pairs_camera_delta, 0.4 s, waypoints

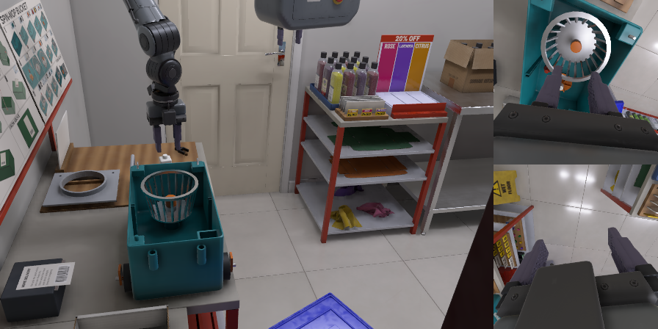R 200 -579 2025, -4 88 48, 86 -22 47, 94. L -214 -52 1164, -4 88 47, 93 -14 34, 41. Base. Camera 795, 4 -88 -48

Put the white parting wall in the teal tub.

L: position x=+0 y=+0 z=+0 | base forward=-6 left=+17 turn_left=+0.1
